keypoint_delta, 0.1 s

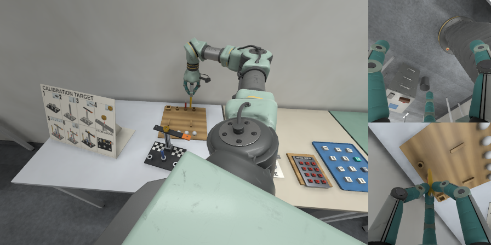R 43 485 656, 0 100 0, -90 0 -44, 6, tips 0 -9 146, 12 6 146, -10 6 146. L -429 216 -140, 0 100 0, 52 0 86, 142, tips 0 82 147, 71 -41 147, -71 -41 147. Base. Head -59 48. Camera 646, 0 75 66, 100 0 0

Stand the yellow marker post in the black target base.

R451492454494500498505500503t500510495i487493492m513493492 L500500500500500500499500500 B500500500
